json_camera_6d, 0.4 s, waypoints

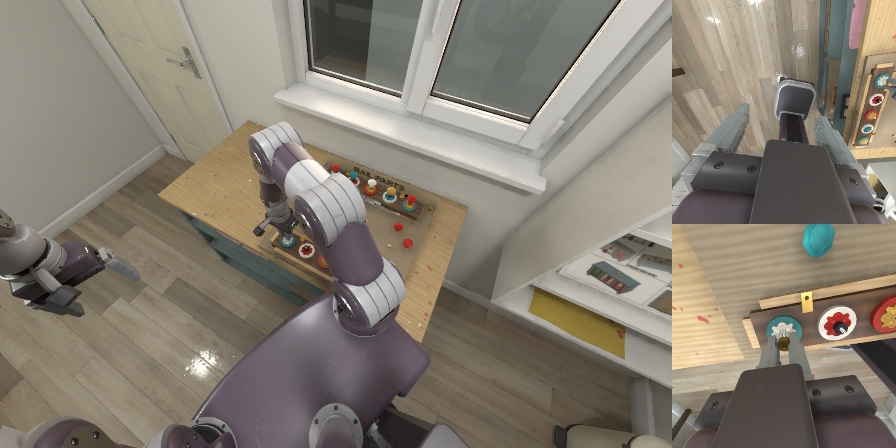R -180 38 916, 0 54 84, 87 41 -26, 17. L -451 129 493, 0 54 84, 73 -57 37, 94. Base. Head -43 57. Camera 880, 0 -54 -84
{"right": {"position": [-0.180, 0.038, 0.916], "rotation": [0.488, -0.733, 0.474, 0.873, 0.412, -0.262], "gripper": 0.017}, "left": {"position": [-0.451, 0.129, 0.493], "rotation": [-0.678, -0.619, 0.397, 0.735, -0.571, 0.366], "gripper": 0.094}, "base": [0.000, 0.000, 0.000], "head": [-0.745, 1.001]}

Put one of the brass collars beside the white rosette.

{"right": {"position": [-0.181, 0.043, 0.921], "rotation": [0.488, -0.732, 0.476, 0.873, 0.411, -0.262], "gripper": 0.011}, "left": {"position": [-0.451, 0.129, 0.494], "rotation": [-0.678, -0.619, 0.396, 0.735, -0.571, 0.366], "gripper": 0.094}, "base": [0.000, 0.000, 0.000], "head": [-0.745, 1.000]}
